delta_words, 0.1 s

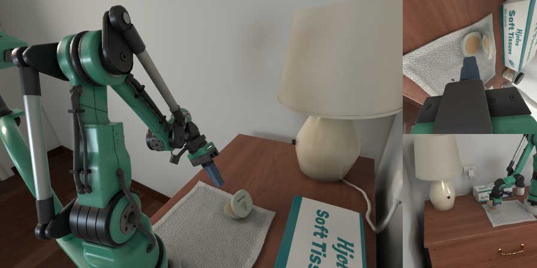R 0 332 395, 41 83 -38, 61 -56 -57, 0. Camera 406, -6 45 89, 99 13 0

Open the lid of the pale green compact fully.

R right 9 down 13 near 8 cw 2
